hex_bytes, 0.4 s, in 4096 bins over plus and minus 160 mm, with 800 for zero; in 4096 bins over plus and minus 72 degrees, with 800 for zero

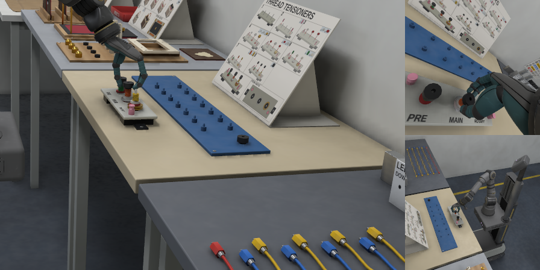R -146 400 1580, -1 100 0, 99 1 -16, 27, tips 13 20 104, 21 59 105, 6 59 105. Base. Camera 470, 3 31 95, 100 -8 0

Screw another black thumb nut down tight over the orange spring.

8028067FA7FD7F72C7AC9800800800800800800800800800800800800
